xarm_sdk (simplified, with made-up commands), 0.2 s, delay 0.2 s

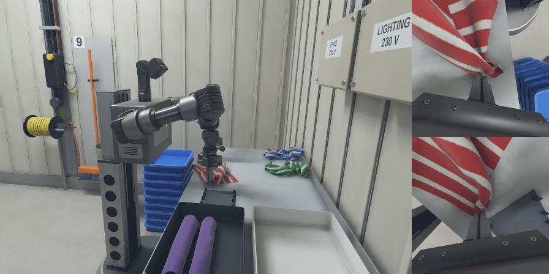R 398 -85 47, 0 1 -100, 92 -39 0, 3. L 354 328 27, 0 0 -100, -88 47 0, 3. Base. Camera 580 -1249 558, -17 95 -25, 98 17 1
right.set_servo_cartesian([398.1, -84.7, 46.8, -179.8, -0.3, 66.7])
right.set_gripper_position(20)
left.set_servo_cartesian([353.9, 327.6, 27.0, 179.9, 0.1, -118.2])
left.set_gripper_position(22)
base.move(0.0, 0.0, 0.0)

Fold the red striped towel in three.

right.set_servo_cartesian([398.0, -84.6, 46.8, -179.8, -0.2, 66.7])
right.set_gripper_position(34)
left.set_servo_cartesian([354.0, 327.7, 27.8, 179.9, 0.1, -118.2])
left.set_gripper_position(292)
